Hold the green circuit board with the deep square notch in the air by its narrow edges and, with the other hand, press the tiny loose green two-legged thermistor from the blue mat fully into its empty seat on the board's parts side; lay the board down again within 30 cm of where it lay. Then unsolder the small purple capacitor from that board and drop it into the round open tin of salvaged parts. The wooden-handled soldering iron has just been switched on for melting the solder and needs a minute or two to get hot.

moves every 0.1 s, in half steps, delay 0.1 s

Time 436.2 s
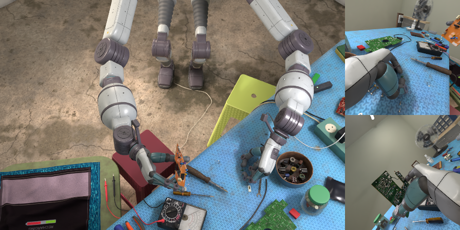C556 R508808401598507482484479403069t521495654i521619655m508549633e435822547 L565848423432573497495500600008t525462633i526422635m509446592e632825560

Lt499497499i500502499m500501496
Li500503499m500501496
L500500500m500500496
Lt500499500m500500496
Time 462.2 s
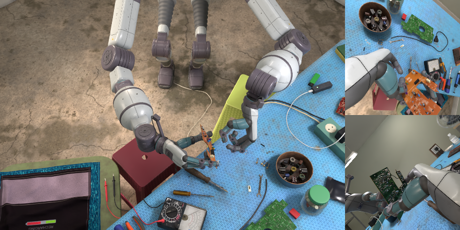C556 R533817426600503505506467406069t547491652i521612656m508549633e441840554 L544813433417545468445423533003t524459633i527425635m508446592e625815551

R500496502480506498500 L499490506494504497500
R500498502484506499500 L499490504496504497500
R500496502490504498500 L500494502
hold
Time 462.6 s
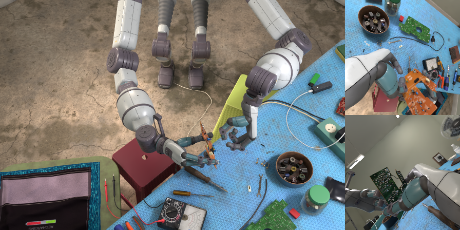C556 R533816426600503501502456410069t547491652i521612656m508549633e445844555 L544811434417546468445425537003t524459633i527425635m508446592e626815551

hold
hold
Li500499500
Lt515495503i499492504m500500507
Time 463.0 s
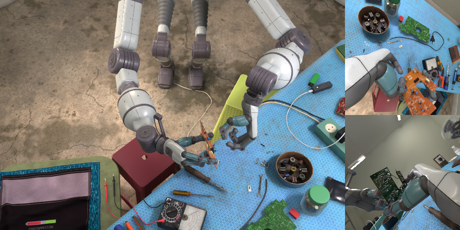C556 R533816426600502501501456410069t547491652i521612656m508549633e445844555 L544811434417546468445425537003t524459633i527425635m508446592e626815551

Lt542475499i496454511m498486539
Lt555454485i501421500m497433561
Lt543439468i508418482m498380533
Lt511438459i512451479m500383490
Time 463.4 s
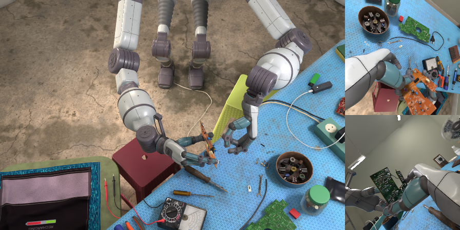C556 R533816426600502501501456410069t547491652i521612656m508549633e445844555 L544811434417546468445425537022t576427629i525361644m505407651e626815551

Lt491456467i510482488
Lt488479485i506491492m501485489
Lt493496499i498507507m500510508
Lt496517512i489544528m499559526
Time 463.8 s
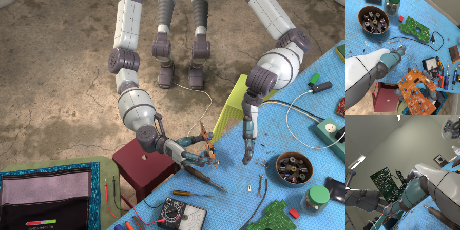C556 R533816426600502501501456410069t547491652i521612656m508549633e445844555 L544811434417546468445425537032t577374591i537326624m506316632e626815551

Lt487535517i488585534m500609500
Lt474550511i494592519m502608459
Lt461554498i500568501m504564440
Lm502520459
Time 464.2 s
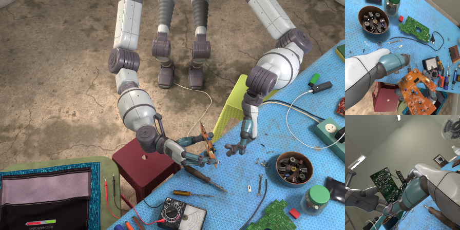C556 R533816426600502501501456410069t547491652i521612656m508549633e445844555 L544811434417546468445425537000t556415608i524418659m507437620e626815551

Lm501504485
Lt491504494i500502499m500501496
Rt488506502m499505506 Lt497500496
Rt486510502 Lt498500497
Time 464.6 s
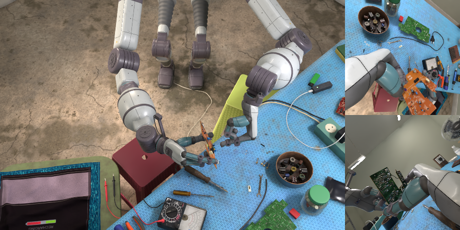C556 R533816426600502501501456410071t545489651i521611656m508550634e445844555 L544811434417546468445425537000t533447604i526439654m508446593e626815551

Rt488514502m499504506
Rt493522503 Lt499498497i500499500
Rt496526503 Lt499498497
Rt497531503m500501501 Lt499497497
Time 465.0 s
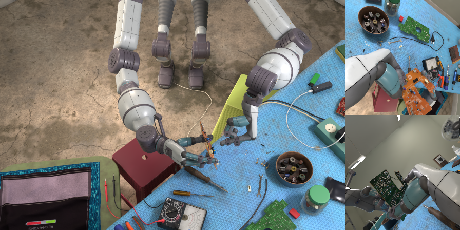C556 R533816426600502501501456410073t535489652i521611656m507554640e445844555 L544811434417546468445425537000t531448603i526442653m508446593e626815551

hold
Lt499497497
hold
hold
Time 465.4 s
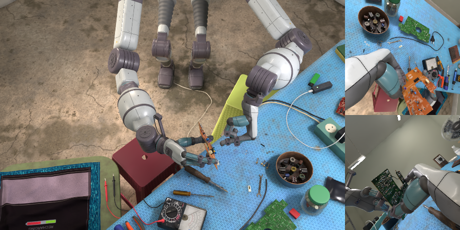C556 R533816426600502501501456410073t534491652i521613656m507555641e445844555 L544811434417546468445425537000t530448602i526442653m508446593e626815551

Rt508510502m500499500
Rt505516503
Rt505522503
Rt505532503
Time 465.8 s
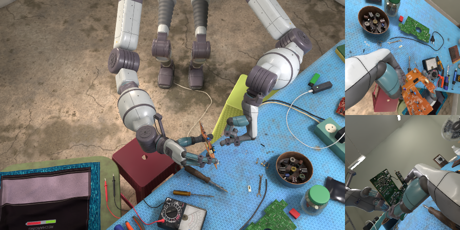C556 R533816426600502501501456410075t541486651i522609657m507554641e445844555 L544811434417546468445425537000t530448601i526442653m508446593e626815551

Rt505533503
Rt505533502
hold
hold
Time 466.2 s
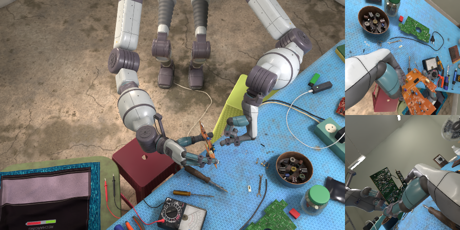C556 R533816426600502501501456410071t549492651i521612656m507554641e445844555 L544811434417546468445425537000t530448601i526442653m508446593e626815551

hold
L492504499496500499500
L484508497494502501500
L485510495
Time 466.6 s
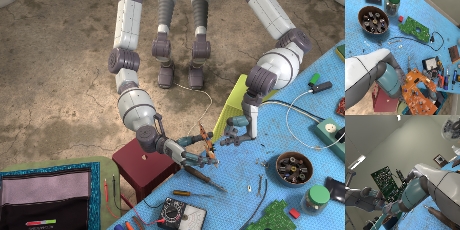C556 R533816426600502501501456410070t551493650i521612656m507554641e445844555 L543812433417545468445426538000t530448601i526442653m508446593e626816551

L489508496496500501500
L491506496
L492504499496500499500
L494502499
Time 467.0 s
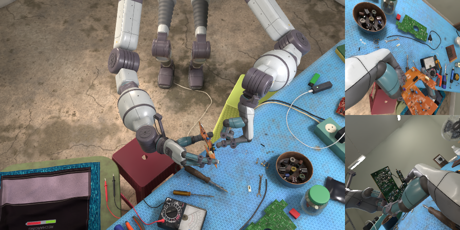C556 R533816426600502501501456410070t551493650i521612656m507554641e445844555 L540813433416544467445426540000t530448601i526442653m508446593e625817551

L494504499
hold
hold
hold
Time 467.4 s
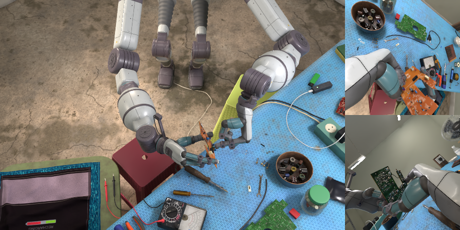C556 R533816426600502501501456410070t551493650i521612656m507554641e445844555 L539814432417544467445427541000t530448601i526442653m508446593e625817551

hold
hold
hold
L500502502
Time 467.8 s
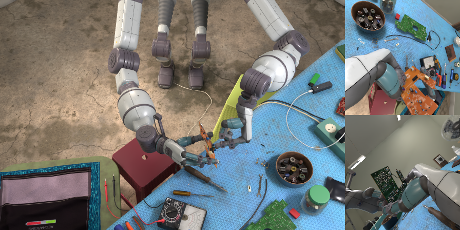C556 R533816426600502501501456410070t551493650i521612656m507554641e445844555 L539814432417544467445427541000t530448601i526442653m508446593e625817551

hold
L498502500500502502500
L496504499
L494506499499500504500
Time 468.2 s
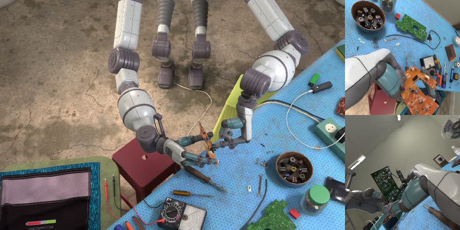C556 R533816426600502501501456410070t551493650i521612656m507554641e445844555 L539814432416543467446427541000t530448601i526442653m508446593e625818551

L494506499499500506500
L494508499499502508500e503506505
Li499497501
Rt497506502m500501500
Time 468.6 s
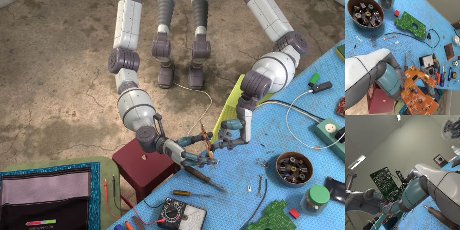C556 R533816426600502501501456410070t551493650i521612656m507553640e445844555 L538815432414539467449425542000t530448601i526442653m508446593e625819552

Rt501509502m500502501
Rt504513502m500503502
Rt504522503m500505504
Rt504528503m500506505
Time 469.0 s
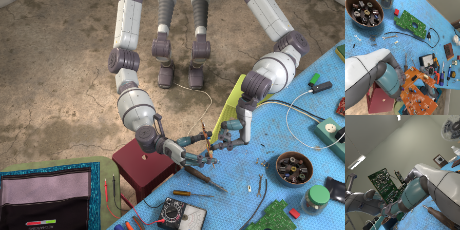C556 R533816426600502501502456410073t554488649i521607657m507553640e445843555 L538815432414539467450425542000t530446600i526440654m508446593e625819552

Rt501532503m500507506
hold
hold
Rt486506504m500498499 L500500500
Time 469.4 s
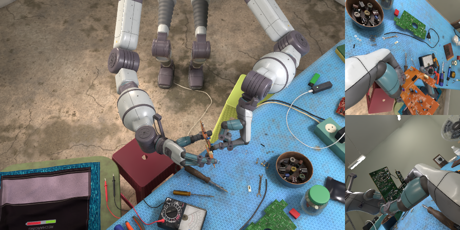C556 R533816426600502501502456410071t557492649i521610657m507556642e445844555 L538815432414539467450425542000t530446600i526440654m508446593e625819552

Rt482510505m500497498 L502498502501500496500
Rt481515505m500496497 L504496503
Rt488527504m500497497 L506492503501498496500
R500500500t498533503m500499499 L508494503i500501500
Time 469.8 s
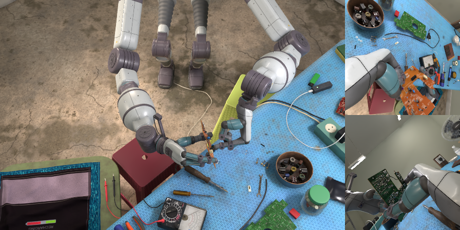C556 R533816426600502501502456410073t540487651i522609657m507552639e445844555 L539814433415541467448426542000t530445600i526439654m508446593e626818552

Rt506533502m500502501 L506494503500500498500
L504498501
Li500501500
hold
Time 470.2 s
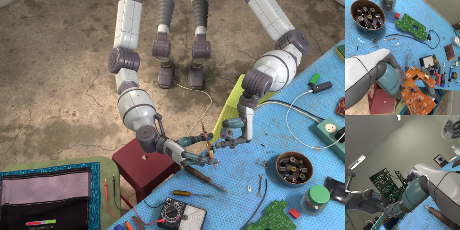C556 R533816426600502501501456410070t547493651i521613656m507553639e445844555 L540814433415542467447426542000t530445600i526440654m508446593e626818552

hold
Rt502506502m500501501
Rt504509502
Rt504513503
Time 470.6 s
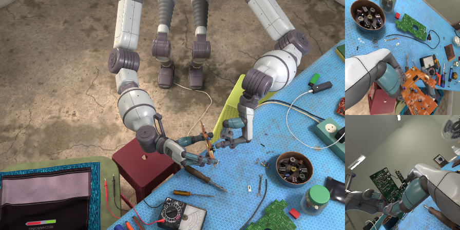C556 R533816426600502501501456410073t550488650i521609657m507553640e445844555 L540814433415542467447426542000t530445600i526440654m508446593e626818552

Rt504524504
Rt502532503
Rt498533504
hold
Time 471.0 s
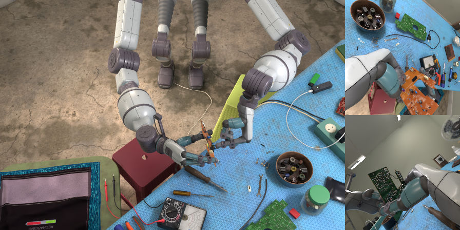C556 R533816426600502501501456410070t559491649i521609657m507554640e445844555 L540814433415542467447426542000t530445600i526440654m508446593e626818552

hold
hold
Rt490516503
Rt484517504
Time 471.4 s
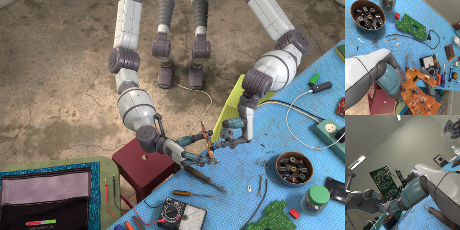C556 R533816426600502501501456410070t558492650i521610656m507554640e445844555 L540814433415542467447426542000t530445600i526440654m508446593e626818552

Rt481519504
Rt485521504
Rt494521503i502477501
Rt507521501i502475500m500500501
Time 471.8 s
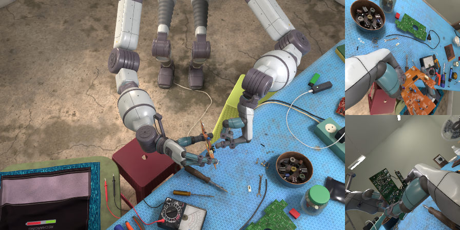C556 R533816426600502501501456410072t542491651i521612656m507554640e445844555 L540814433415542467447426542000t530445600i526440654m508446593e626818552

Rt517521499m500501501
hold
Rt502520501i503478500
Rt489518504i503480500
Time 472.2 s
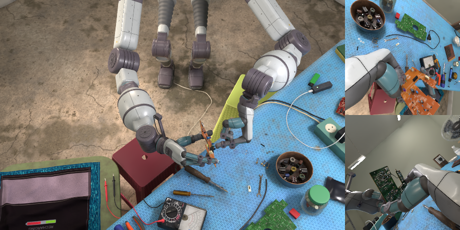C556 R533816426600502501501456410068t561493648i520609656m507554641e445844555 L540814433415542467447426542000t530445600i526440654m508446593e626818552

Rt480516505i503481500
Rt479515505
Rt486513503i503476500
Rt493528503m500499499
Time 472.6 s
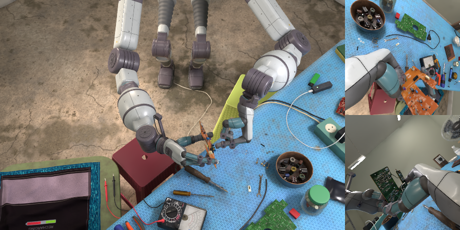C556 R533816426600502501501456410071t545493651i521612656m507555641e445844555 L540814433415542467447426542000t530445600i526440654m508446593e626818552

Rt501530503
Rt508529502
Rt510529501i502474501
Rt507528501
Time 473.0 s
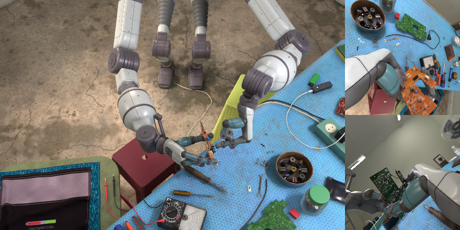C556 R533816426600502501501456410069t551494651i521612655m507554640e445844555 L540814433415542467447426542000t530445600i526440654m508446593e626818552

Rt501526502i503475501m500500501
Rt494525504i504476501
hold
hold
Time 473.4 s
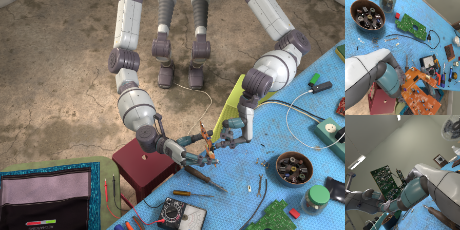C556 R533816426600502501501456410069t556494650i520612656m507554641e445844555 L540814433415542467447426542000t530445600i526440654m508446593e626818552

L498496500
Re492496499 L498492500
L496494499
hold
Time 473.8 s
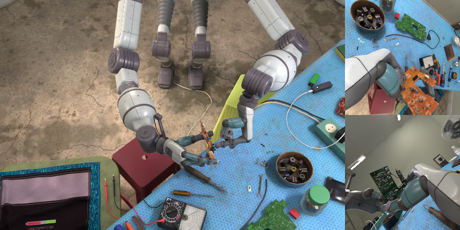C556 R533816426600502501501456410069t555494650i520612656m507554641e444843555 L540813433415542467447426542000t530446600i526440654m508446593e626817552

hold
hold
hold
hold
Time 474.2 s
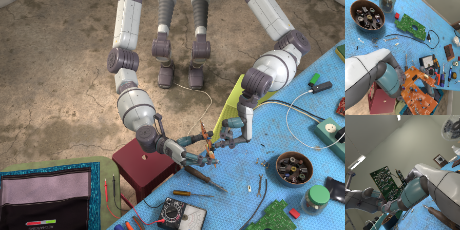C556 R533816426600502501501456410069t555494650i520612656m507554641e444843555 L539813433415542467447426542000t530446600i526440654m508446593e625817552

hold
hold
hold
L500502500
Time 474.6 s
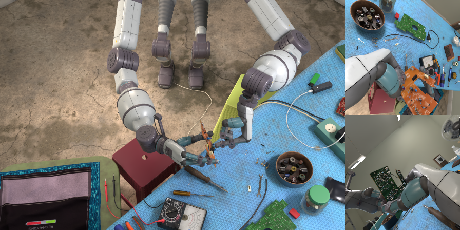C556 R533816426600502501501456410069t555494650i520612656m507554641e444843555 L539813433415542467447426542000t530446600i526440654m508446593e625817552

L500504500
L498504500
hold
L494504501500500502500
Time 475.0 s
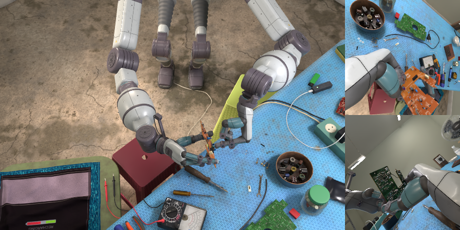C556 R533816426600502501501456410069t555494650i520612656m507554641e444843555 L539813433415542467447426542000t530446600i526440654m508446593e625818552

L492506499499500504500
L492508499501500504500
Rm500501500 L490508498501500504500
Rt493526504m500502500
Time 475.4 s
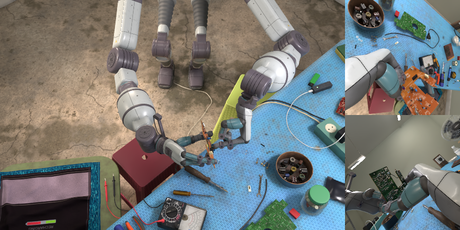C556 R533816426600502501501456410069t555493650i520612656m507553641e444843555 L538814433415540467449425541000t530446600i526440654m508446593e625819552

Rt490526504m499503501 L494504501500502502500
Rt488527504m499504502
Rt489527504m499504504
Rt494527504i503475501m500504505 L494500501500500500500
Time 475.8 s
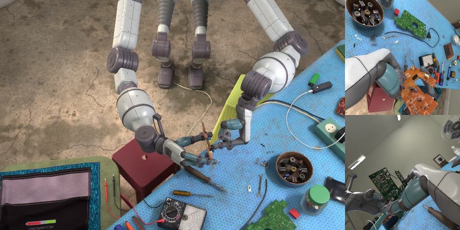C556 R533816426600502501502456410071t547493652i521613656m507555640e444843555 L538815432414539467450424542000t530446600i526440654m508446593e625819552

hold
hold
hold
Rt506527502m500498498 L494500499501500494500i500501500
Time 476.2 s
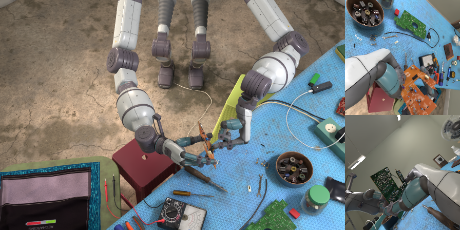C556 R532816426600502501502456410072t547492652i521613656m507556643e444843555 L538814433414539467450424542000t530446600i526440654m508446593e625819552

Rt509527502m500496496 L494498499500498488500
Rt510527501m500496495 L494496499500498486500
Rt501525503i503476501 L496498499500498488500
Rt490523505m500502501 L494500499501498492500i500501500
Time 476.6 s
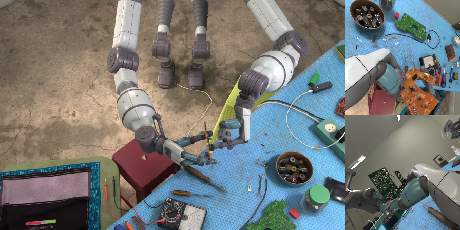C556 R533816426600502501502456410067t560494650i522612656m507550637e444843555 L538814432418546466444428541000t530445600i526441653m508446593e623816550

Rt480523506i502477501m500506506 L494502499501500496500
L494502499i500501500
Li500501500
Rt506525502m500502502
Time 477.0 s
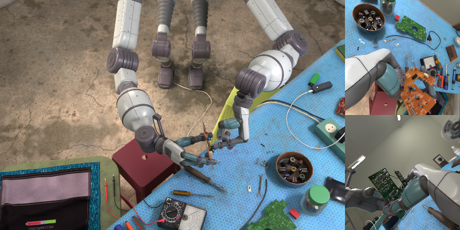C556 R532816426600502501502456410071t545492652i521614656m507554641e444843555 L537814432419548466441430540000t530445600i526439654m508446593e623816550

Rt512526501
Rt514526500
Rt506524502m500503503
Rt494524504m500504503
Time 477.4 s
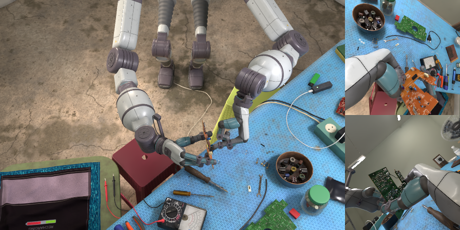C556 R532816426600502501502456410068t560495650i520613656m507553640e444843555 L537814432419548466441430541000t530446600i526441653m508446593e623816550

Rt482524506i503478501m500505504
hold
hold
L492502501
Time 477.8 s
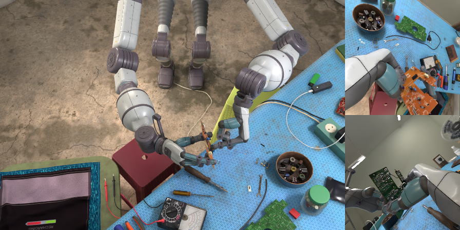C556 R532816426600502501502456410071t548493652i521614656m507555642e444843555 L537814432419548466441430540000t530446600i526440654m508446593e623816550

L488504500
L486504501
L484506501
Rt506526502m500498498
